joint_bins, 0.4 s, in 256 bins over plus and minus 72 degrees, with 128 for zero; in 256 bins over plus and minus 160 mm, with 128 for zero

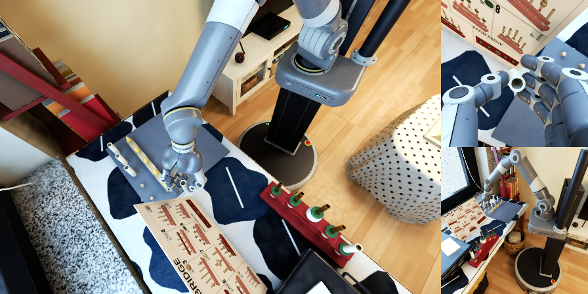R joints 20 35 4 100 3 34 41, 684 -144 194, 31 5 -95, 24 -97 2, 18, tips 0 -20 176, 30 17 178, 0 21 179, -30 17 178. Torso joints 786. Base. Camera 792 99 831, -39 -30 -87, -55 83 -4

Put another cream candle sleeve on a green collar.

122 116 137 141 126 130 117 5 128 128 128 128 128 128 128 128 128 128 128 128 128 128 128 128
